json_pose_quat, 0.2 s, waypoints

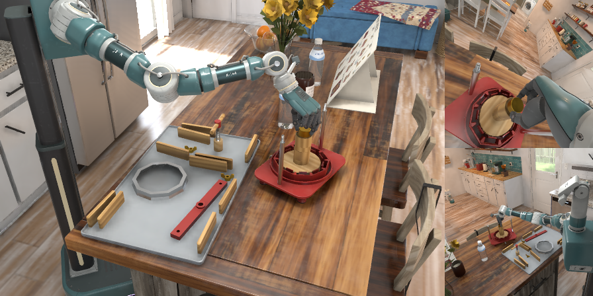R 670 -545 179, 2 2 -100, 61 -79 0, 18, tips 15 23 124, 15 67 125, 7 45 63, -10 42 56, -22 42 51. Base. Camera 79 -1581 904, 25 79 -56, 95 -31 -2
{"arm": {"position": [0.670, -0.545, 0.179], "rotation": [0.005, -0.946, -0.324, -0.014], "gripper": 0.018, "thumb": [0.015, 0.023, 0.124], "index": [0.015, 0.067, 0.125], "middle": [0.007, 0.045, 0.063], "ring": [-0.010, 0.042, 0.056], "little": [-0.022, 0.042, 0.051]}, "base": [0.000, 0.000, 0.000]}

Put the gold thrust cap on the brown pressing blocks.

{"arm": {"gripper": 0.002, "thumb": [0.016, 0.036, 0.121], "index": [0.017, 0.054, 0.122], "ring": [-0.011, 0.042, 0.057], "little": [-0.021, 0.042, 0.050]}}
